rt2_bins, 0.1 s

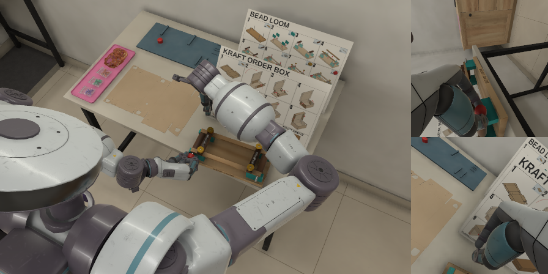R 670 23 939, -25 -2 -97, 97 4 -25, 0, tips 21 45 154, 24 70 155, 9 55 93. L 495 13 861, 88 4 -47, -5 100 -1, 5, tips 22 -40 153, 24 -76 154, 9 -56 79. Base. Camera -41 -398 2068, 45 28 -85, 47 -88 -5

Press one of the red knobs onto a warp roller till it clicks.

0 128 128 128 128 128 128 255 128 128 128 128 128 128 128 128 128 131 129 128 128 128 125 255 128 128 128 128 128 128 128 128 128 128 128 128
